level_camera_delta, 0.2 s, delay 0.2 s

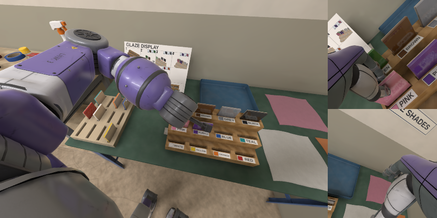R 456 2 170, 0 100 0, 47 0 88, 96, tips 15 -12 123, 21 106 124, 4 106 125, -13 107 122. L 75 395 259, -5 100 6, -37 3 -93, 2, tips 16 -37 125, 21 -55 126, 5 -53 126, -12 -50 121. Base. Head 28 52. Camera 543, 0 79 62, 100 0 0

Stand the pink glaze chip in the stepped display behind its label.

R500500500 L500504501500500500498t497478491i499512495m499508496r500502499 B500500500 E499500
